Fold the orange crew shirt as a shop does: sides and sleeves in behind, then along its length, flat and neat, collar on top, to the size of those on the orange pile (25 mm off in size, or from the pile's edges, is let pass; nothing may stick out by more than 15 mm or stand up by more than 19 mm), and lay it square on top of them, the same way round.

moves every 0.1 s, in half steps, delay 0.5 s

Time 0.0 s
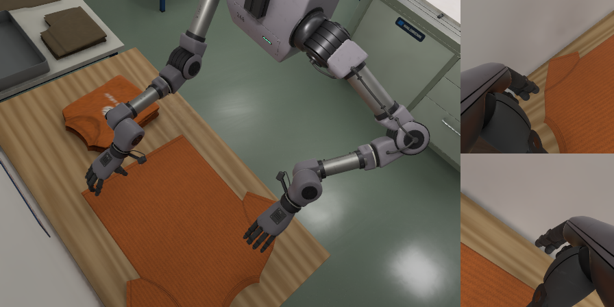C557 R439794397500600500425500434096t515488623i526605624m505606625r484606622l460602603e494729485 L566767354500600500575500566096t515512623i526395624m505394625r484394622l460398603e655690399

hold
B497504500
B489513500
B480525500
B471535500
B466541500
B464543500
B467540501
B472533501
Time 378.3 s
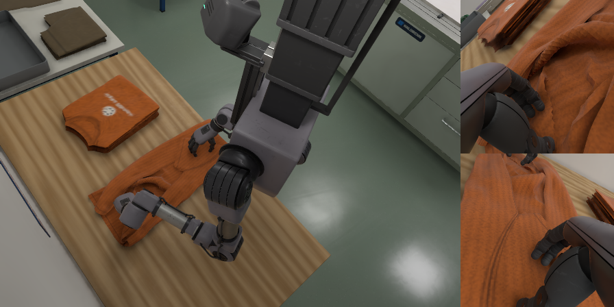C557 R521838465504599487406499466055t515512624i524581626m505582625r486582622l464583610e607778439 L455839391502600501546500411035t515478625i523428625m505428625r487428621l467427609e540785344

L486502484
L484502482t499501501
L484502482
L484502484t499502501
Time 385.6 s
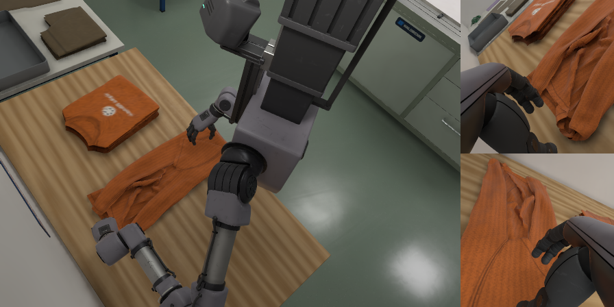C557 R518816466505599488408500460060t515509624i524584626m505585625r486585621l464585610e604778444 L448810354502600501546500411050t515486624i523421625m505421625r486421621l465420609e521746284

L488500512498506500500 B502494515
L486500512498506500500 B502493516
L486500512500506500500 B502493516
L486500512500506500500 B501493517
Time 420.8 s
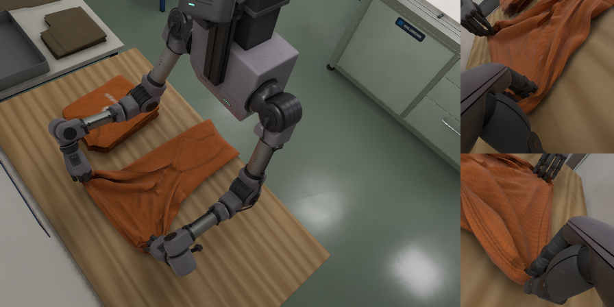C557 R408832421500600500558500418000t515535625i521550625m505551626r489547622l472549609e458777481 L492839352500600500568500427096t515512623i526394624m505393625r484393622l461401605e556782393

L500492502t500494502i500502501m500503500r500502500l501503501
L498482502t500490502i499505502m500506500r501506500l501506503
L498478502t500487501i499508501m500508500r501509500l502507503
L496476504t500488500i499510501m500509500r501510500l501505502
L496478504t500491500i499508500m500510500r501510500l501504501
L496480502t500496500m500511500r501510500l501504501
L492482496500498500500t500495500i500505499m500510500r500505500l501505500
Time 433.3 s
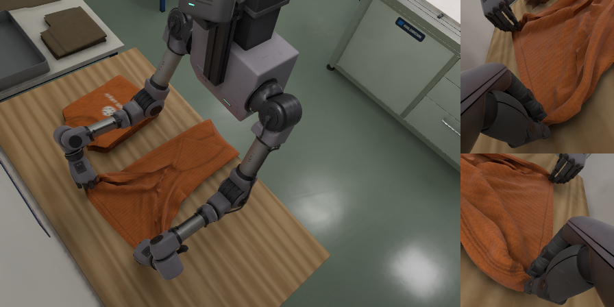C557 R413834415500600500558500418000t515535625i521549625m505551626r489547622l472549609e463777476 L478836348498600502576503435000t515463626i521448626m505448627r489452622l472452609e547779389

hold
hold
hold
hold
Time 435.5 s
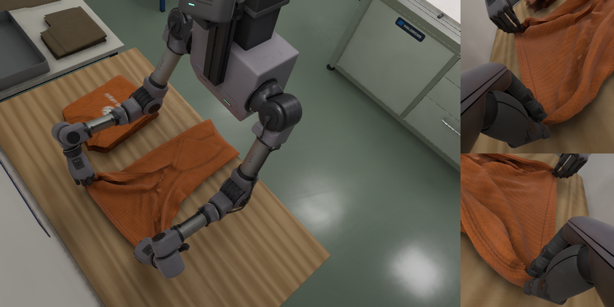C557 R411834418500600500558500418001t515534626i521550626m505550627r489547622l472549609e461777479 L479832348498600503576503435000t515463626i521448626m505448627r489452622l472452609e547779389

R494500510
R494498510
R494498508 L502500500
R496500506
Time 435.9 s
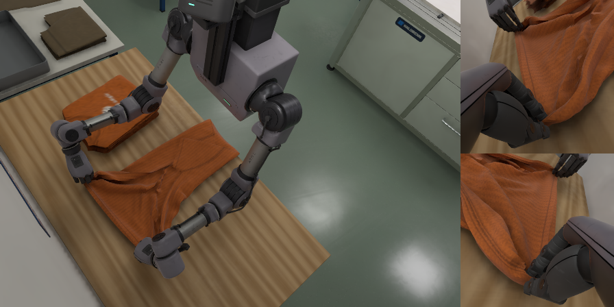C557 R409833421500600500558500418001t515534626i521550626m505551627r489547622l472549609e459777481 L479832348498600503576503435000t515463626i521448626m505448627r489452622l472452609e547779389

hold
hold
hold
hold
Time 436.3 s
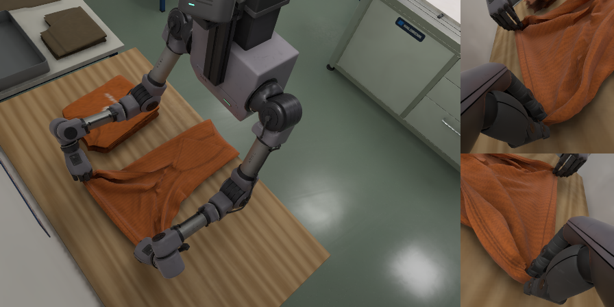C557 R408833423500600500558500418001t515534626i521550625m505551627r489547622l472549609e458777482 L479832348497600503576504435000t515463626i521448626m505448627r489452622l472452609e547780390

R496500504
R494500508
R494498508
R494498508
R494500508
R494500510
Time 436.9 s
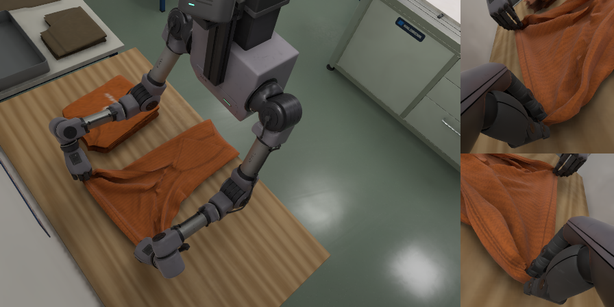C557 R407833423500600500558500418001t515534626i521550625m505551627r489547622l472549609e458777483 L479832348498600503576503435000t515463626i521448626m505448627r489452622l472452609e548780390

R494500510
R494500510
R494498508
R494498508
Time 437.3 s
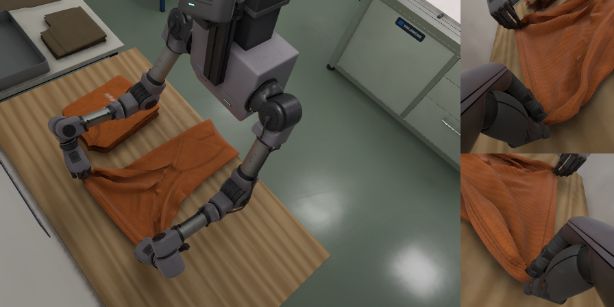C557 R406833425500600500558500419001t514534626i521550625m505551627r489547622l472549609e457777484 L479832348498600503576504435000t515463626i521448626m505448627r489452622l472452609e548780390

R494500510
R494500510
hold
hold
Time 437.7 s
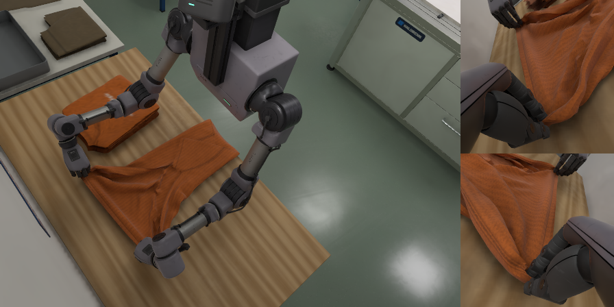C557 R405833427500600500558500419001t514534626i521550625m505551627r489548622l472549609e456777485 L479832348497600503576504435000t515463626i521448626m505448627r489452622l472452609e548780390

hold
hold
hold
hold
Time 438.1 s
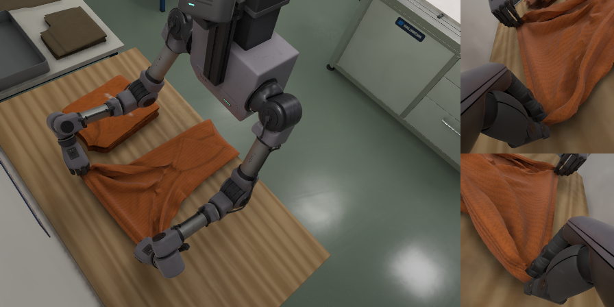C557 R404833428500600500558500419002t514534626i521550625m505552628r489548622l472549609e456777487 L479832348497600503576504435000t515463626i521447626m505448627r489452622l472452609e548780390

R496502504 L494502502
R494504508t502519494i499492497m500492496 L488506508
R490504512t503528489i499487494m500489494 L482508512
R490506514t504534485i499483492m500487493 L480508512
R490506514 L478508512
R490506512 L480510512
R492506512 L482508512
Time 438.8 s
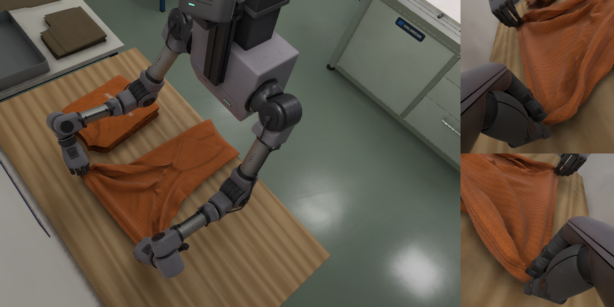C557 R404833429500600500558500419001t514534626i521550625m505552628r489548622l472549609e455776487 L478833349497600503576504435000t515463626i521448626m505448627r489452622l472452609e546779390

R494504508 L484506510
R500492494502500500500 L490506504
R506478480502500502500 L496508500
R510472472502500502500 L498508498
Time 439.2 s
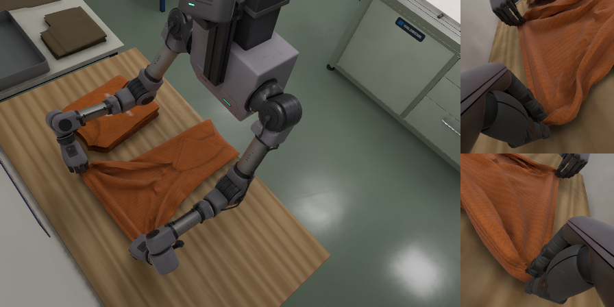C557 R402834432500600500558500419000t514536625i521550625m505552628r489548622l472549609e454776489 L474835351498600503576504435000t515463626i521448626m505448627r489452622l472452609e543779392

R512474474 L498508500
R510474474502498502500 L498508502
R510474474 L498506500
R512480470502500500500 L498504500
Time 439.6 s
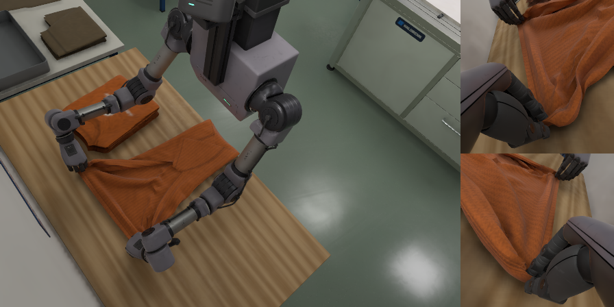C557 R401834432500600500558500418000t514536625i521550625m505552627r489548622l472549609e453776489 L471836353498600503576504435000t515463626i521448626m505448627r489452622l472452609e540779393

R516486466502500500500
R518488464502498502500
R518488464502498502500
R518488464
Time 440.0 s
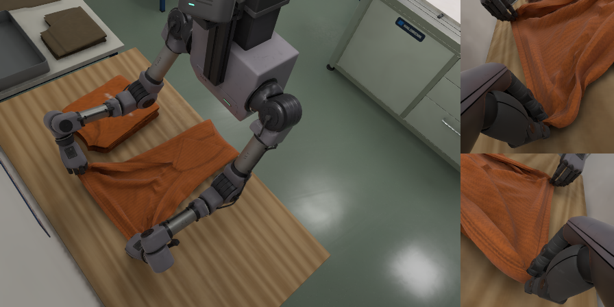C557 R404827425498600502559502419000t514536625i521550625m505551627r489547622l472549609e456776484 L470838353498600503576503435000t515463626i521448626m505448627r489452622l472452609e539778393

R518490464502500502500
R518500464
R520510464502498502500
R520514466502498502500
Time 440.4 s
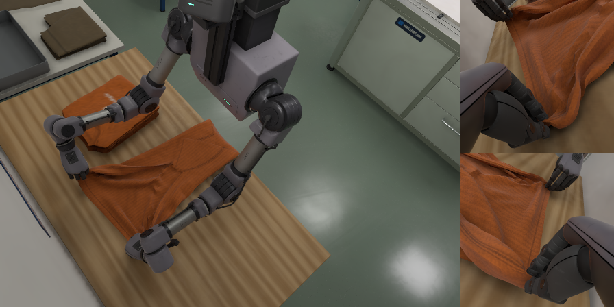C557 R407824418497600503559504419000t514536625i521550626m505551627r489547622l472549609e459776477 L470838353498600502576503435000t515463626i521448626m505448627r489452622l472452609e539778393

R520514466
R520512466502500502500
R520514466
R518520470502498502500
